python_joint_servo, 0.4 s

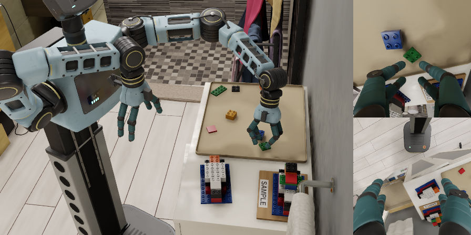R joints 157 29 -124 117 -36 77 153, 338 -84 285, 0 0 -100, 0 100 0, 112, tips 19 -66 131, 19 66 131, -19 66 131, -19 -66 131. L joints 94 42 -108 71 -68 68 28, 575 233 50, 2 -26 -97, 100 8 0, 25, tips 19 21 131, 19 -21 131, -19 -21 131, -19 20 131. Torso joints 796. Base. Camera 984 -759 1062, -47 61 -64, 83 55 -8
right.servo_j([2.734, 0.498, -2.157, 2.037, -0.630, 1.337, 2.675])
right.gripper.move(0.112)
right.move_thumb(0.019, -0.066, 0.131)
right.move_index(0.019, 0.066, 0.131)
right.move_middle(-0.019, 0.066, 0.131)
right.move_ring(-0.019, -0.066, 0.131)
left.servo_j([1.636, 0.735, -1.893, 1.236, -1.193, 1.192, 0.480])
left.gripper.move(0.025)
left.move_thumb(0.019, 0.021, 0.131)
left.move_index(0.019, -0.021, 0.131)
left.move_middle(-0.019, -0.021, 0.131)
left.move_ring(-0.019, 0.020, 0.131)
torso.move(0.796)
base.move(0.000, 0.000, 0.000)

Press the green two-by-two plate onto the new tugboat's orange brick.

left.servo_j([1.601, 0.726, -1.898, 1.216, -1.199, 1.160, 0.477])
left.gripper.move(0.016)
left.move_thumb(0.019, 0.016, 0.131)
left.move_index(0.019, -0.017, 0.131)
left.move_middle(-0.019, -0.017, 0.131)
left.move_ring(-0.019, 0.015, 0.131)
